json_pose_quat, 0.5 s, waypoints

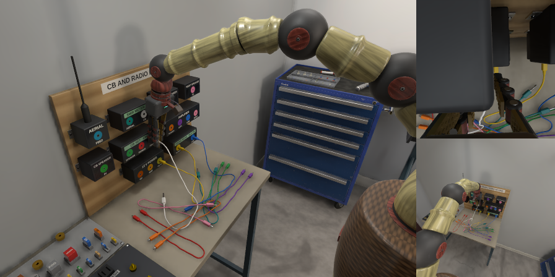R 851 196 225, 21 2 -98, 10 -99 0, 23. Camera 158 736 743, 55 -66 -52, -77 -64 1
{"arm": {"position": [0.851, 0.196, 0.225], "rotation": [0.005, -0.993, -0.050, -0.104], "gripper": 0.023}}

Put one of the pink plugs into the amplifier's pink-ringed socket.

{"arm": {"position": [0.846, 0.198, 0.238], "rotation": [0.004, -0.993, -0.048, -0.103]}}
